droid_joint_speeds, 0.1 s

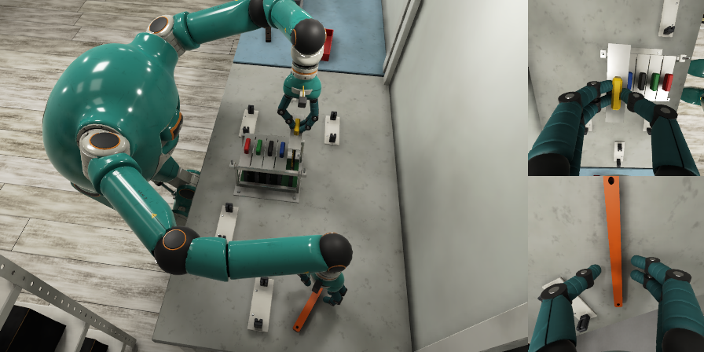R joints 108 69 -72 59 95 -91 37, 641 -394 42, 0 1 -100, 92 -39 0, 41, tips 0 -30 145, 12 29 146, -12 29 146. L joints 136 38 -68 71 -71 99 -110, 532 -39 235, 0 -17 -99, -100 -3 1, 6, tips 0 13 144, 12 -10 146, -12 -11 147. Torso joints 350. Base. Camera 552 -678 921, -9 56 -83, 99 17 0

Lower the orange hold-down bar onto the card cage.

[-0.07, -0.06, 0.00, -0.05, -0.02, 0.03, -0.01, 0.74, 0.000, 0.000, 0.000, 0.000, 0.000, 0.000, 0.000, 0.000, 0.000, -0.05, 0.04, -0.02, 0.14, -0.06, -0.08, 0.09, 1.00, 0.000, 0.000, 0.000, 0.000, 0.000, 0.000, 0.000, 0.000, 0.000, 0.000, 0.000, 0.000, 0.00]
